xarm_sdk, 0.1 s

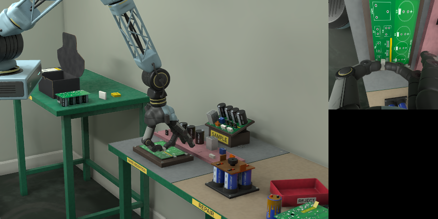R 661 -129 51, 10 5 -99, 91 40 11, 7, tips 0 -17 157, 30 106 171, 0 13 160, -30 106 171. Base. Camera 536 -2034 748, 6 96 -27, 100 -7 0
arm.set_servo_cartesian([660.7, -128.7, 51.2, 173.7, -0.1, 113.9])
arm.set_gripper_position(39)
arm.move_thumb(0.0, -17.0, 157.4)
arm.move_index(30.3, 105.5, 171.2)
arm.move_middle(0.0, 13.2, 159.7)
arm.move_ring(-30.3, 105.6, 170.5)
base.move(0.0, 0.0, 0.0)

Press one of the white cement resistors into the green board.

arm.set_servo_cartesian([652.9, -131.8, 42.9, 173.9, -0.5, 117.7])
arm.set_gripper_position(0)
arm.move_thumb(0.0, -15.2, 156.7)
arm.move_index(30.3, 106.1, 170.7)
arm.move_middle(0.0, 10.4, 158.4)
arm.move_ring(-30.3, 105.9, 170.6)
